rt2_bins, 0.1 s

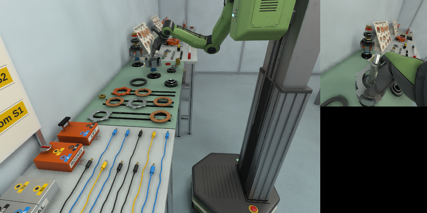R 530 -411 963, 41 7 -91, 19 -98 1, 52, tips 16 2 125, 13 92 125, 6 45 63, -10 43 56. Base. Camera 325 847 1303, 12 -85 -51, -99 -11 -4

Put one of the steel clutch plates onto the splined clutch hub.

0 128 128 124 128 128 129 157 128 128 128 128 128 128 128 128 128 128 128 128 128 128 128
